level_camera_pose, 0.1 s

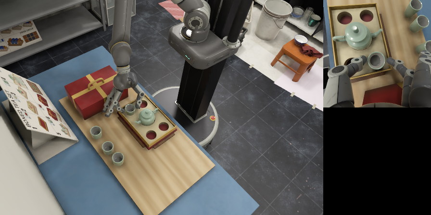R -77 1016 725, 17 84 -51, -90 -8 -43, 55, tips 0 -40 176, 30 116 164, 0 38 178, -30 115 165. Camera 1909, 6 81 58, 100 -8 0
R481754431517584449410492457055t500500500i500500500m500500500r500500500

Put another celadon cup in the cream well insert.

R481754431517584449410492457056i500507494r500509493
